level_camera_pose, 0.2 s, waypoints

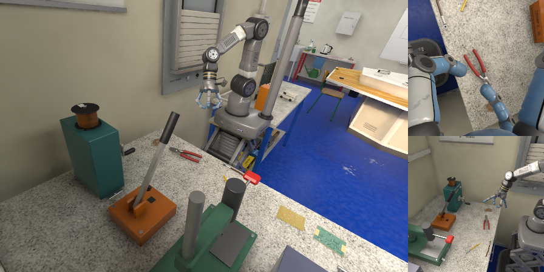R 70 385 834, 7 89 -45, -99 10 4, 27, tips 0 -24 111, 96 0 109, 0 17 111, -96 0 108. Camera 642, 7 53 84, 99 -13 0
R518596459507589455401510504027t500500500i500500500m500500500r500500500

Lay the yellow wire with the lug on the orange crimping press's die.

R529609446505594467400502490020t500504499m500497498
